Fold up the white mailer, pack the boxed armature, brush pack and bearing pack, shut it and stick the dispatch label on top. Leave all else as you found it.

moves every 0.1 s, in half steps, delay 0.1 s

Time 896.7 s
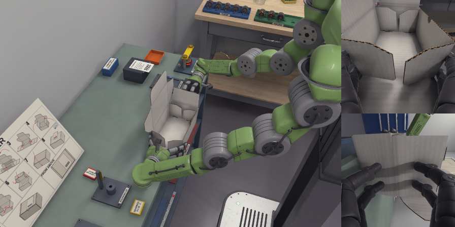C544 R525743520463510408497400491060t518461646i518538646m482537647r482462646e595695532 L504758468536529589593500462126t518579644i518421644m482424646r482578645e545696407

Rm500507500
hold
R498500490
R492502483
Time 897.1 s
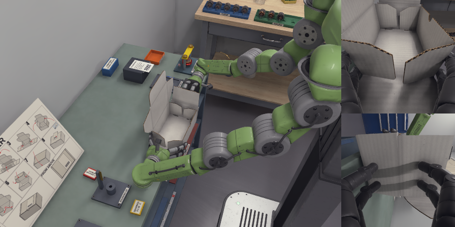C544 R525743520463510408496400491065t518459646i518541647m482543647r482459646e595696532 L504758469536529589593500462126t518579644i518421644m482424646r482578645e545696407

R492504479
R494504480t500497500i500503500r500497500
R496502480502500501500
R495498482505500498500t500497500i500504500
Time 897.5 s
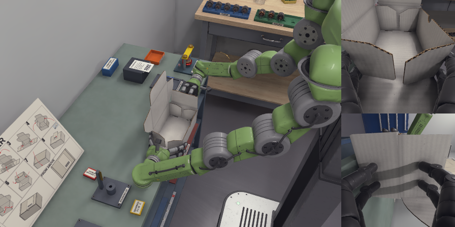C544 R523745516463510408497401490069t518457646i518542647m482544647r482457646e595697530 L504758468536529589593500462126t518579644i518421644m482424646r482578645e545696407

R496498485511500496500t500497500i500505500m500502500r500497500
R498496486513500495500i500505500
R498494486517500492500t500496500i500507500m500504500r500496500
R497494488521500492500i500503500
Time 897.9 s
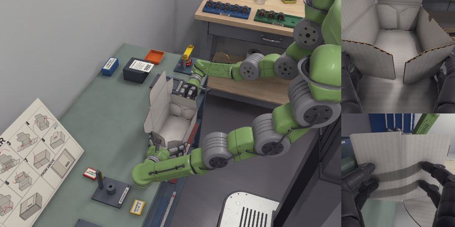C544 R522744513464521409492402481078t518454646i518548647m482546646r482455646e598698525 L504758468536529589593500462126t518579644i518421644m482424646r482578645e544696407

R498496486524498491500t500498500i500501500r500497501
R498496486527498489500i500498500m500502500 Lm500501500r500498501
R496498485530500488500
R496500485530500488500
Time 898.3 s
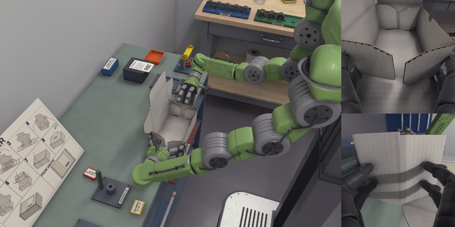C544 R521744511467541415485409462080t518452646i518548647m482549646r482452647e601698519 L504758468536528589593500462126t518579644i518421644m482425646r482578645e544696407

R496500485530500488500 Lt500497501i500505502m500502501r500496501
R496500485530500488500 Lm500503501
R496500485530500488500m500499500 Lt500498501i500504502m500502501r500497501
R496502485532500489500 Lr500498501
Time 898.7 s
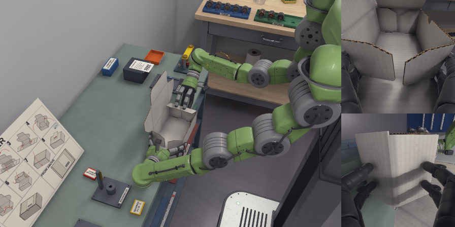C544 R520745508471559425478419445079t518452646i518548647m482549646r482452647e603698515 L504758468536529589593500462126t518578644i518421644m482425646r482577645e544696407

R496504485533500487500m500499501 Lm500502501r500497501
R497504488530500488500m500499501 Lr500497501
R500502491519500493500m500498501 Lm500501501r500498501
Lr500499501
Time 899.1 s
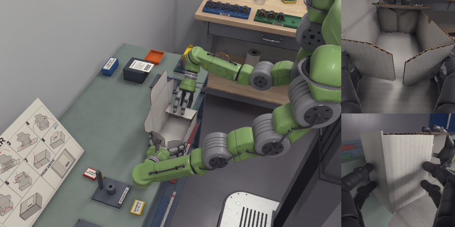C544 R519746506476577441472436428079t518452646i518548647m482548647r482452647e604697509 L504758468536529589593500462126t518578644i518421644m482425646r482577644e544696407

Lm500503501r500497501
Rm500499500
R503500499503500499500t500502500i500498500m500498500r500502500 Lm500501500r500498501
R502504492513500495500t500505500i500492500m500493500r500507500
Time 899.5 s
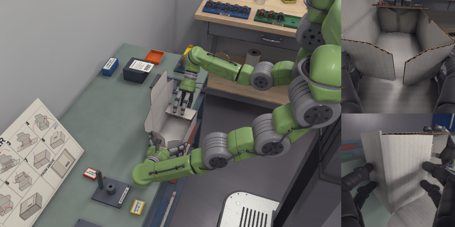C544 R519747506477578442472437428079t518452646i518547647m482548647r482452647e604697509 L504758468536529589593500462126t518579644i518421644m482425646r482578644e544696407

R502508486525500490500t500516499i500476498m500477498r500523498
R500508487527502489500t500514499i500480498m500480498r500520498
R498508490527502489500t500509499i500492499m500491499r500513498 Lm500502501r500497501
R497508492527500489500t500502500i500503500m500502500r500505499 Lr500496501
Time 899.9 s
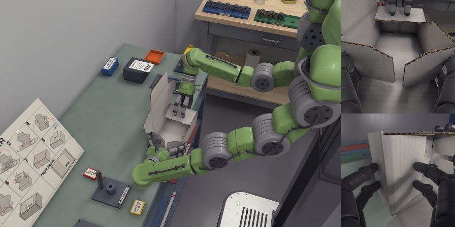C544 R519749505483589458466455418053t518462646i518531645m482532646r482461646e603697506 L504758468536528589593500462126t518579644i518421644m482425646r482578644e544695407

R499508493527498489500i500504501r500502500 Lm500503501r500495502
R500510496529500490500t500500501i500500501m500501500r500500501 Lt500496502i500506503m500505502
R502512496529500490500t500504500i500493500m500493500r500507500 Lt500494502i500509503m500508502r500492503
R503512499527500489500t500506499i500490499m500490499r500510499 Lt500493503i500510504m500509503r500491504
